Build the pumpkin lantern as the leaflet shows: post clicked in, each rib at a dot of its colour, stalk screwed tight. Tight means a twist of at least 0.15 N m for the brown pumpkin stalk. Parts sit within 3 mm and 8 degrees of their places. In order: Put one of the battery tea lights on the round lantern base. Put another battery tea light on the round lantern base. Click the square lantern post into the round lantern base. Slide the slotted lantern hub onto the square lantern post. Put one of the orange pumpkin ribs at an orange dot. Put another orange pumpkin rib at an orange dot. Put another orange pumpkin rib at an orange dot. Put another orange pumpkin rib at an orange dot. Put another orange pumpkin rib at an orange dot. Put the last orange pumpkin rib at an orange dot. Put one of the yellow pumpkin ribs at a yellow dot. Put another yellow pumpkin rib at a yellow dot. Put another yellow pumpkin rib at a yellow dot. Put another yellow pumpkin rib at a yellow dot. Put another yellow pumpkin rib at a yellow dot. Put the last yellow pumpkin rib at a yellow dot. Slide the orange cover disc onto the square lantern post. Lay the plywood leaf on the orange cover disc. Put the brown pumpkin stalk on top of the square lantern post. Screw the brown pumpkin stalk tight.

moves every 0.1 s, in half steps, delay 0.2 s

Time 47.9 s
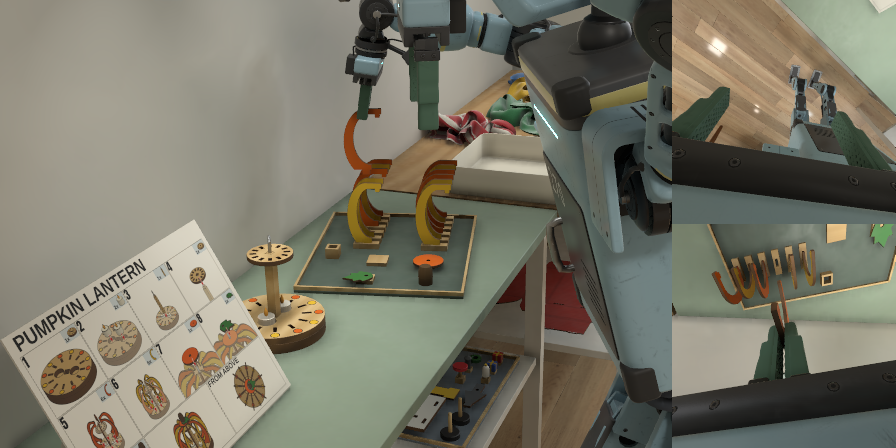C521 R505638747483598503486500401004e587605739 L521580521499600500500500600110e580546475

R424514407500492500500e431484489
R427524405500494500500
R429526405499494501500
R432534402499492501500
R434534401499492501500
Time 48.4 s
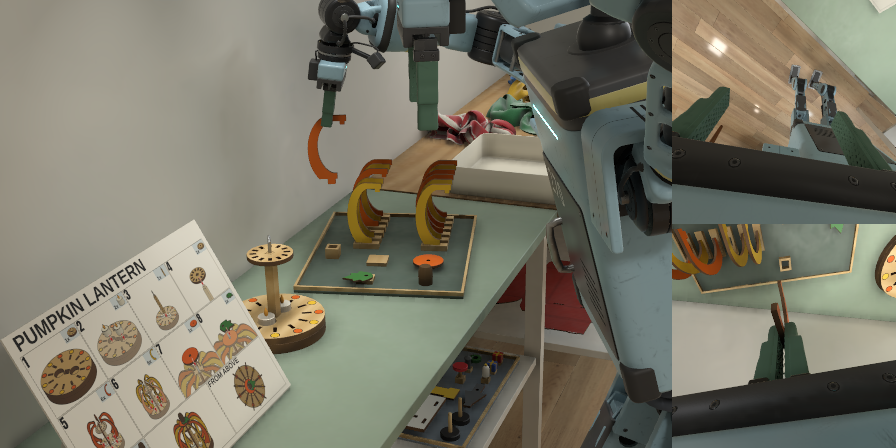C521 R484640720483599502492501400004e568601735 L520580521499600500500500600110e580546475

R437536401500492500500
R440536401500492500500
R441536400500494500500
R443536399499494501500
R446538396500492503500e427504444
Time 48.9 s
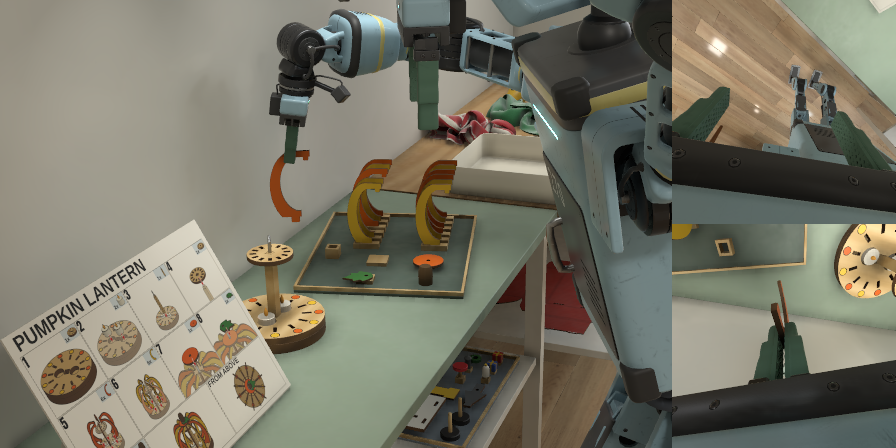C521 R469649695483599500499500400004e547602724 L520580521499600500500500600110e580546475

R448538396501494501500e430504439
R450536395501494501500e431508430
R456536395
R460534400499496501500
R466532413
